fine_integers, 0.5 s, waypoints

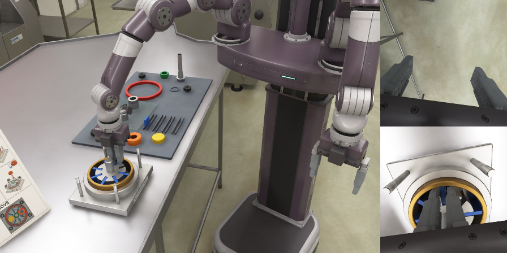R 545 -299 886, 0 0 -100, -36 93 0, 14. L 377 311 993, 0 0 -100, 0 100 0, 94. Base. Camera 1126 462 1630, -65 -51 -56, -60 80 -3
54506,-29859,88638,5688,-30878,5,1380,37665,31146,99276,-3,-31396,13,9400,0,0,0

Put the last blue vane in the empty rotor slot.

50384,-31884,90892,5896,-30839,19,2881,37697,31148,99262,-3,-31391,12,9400,8,1,1
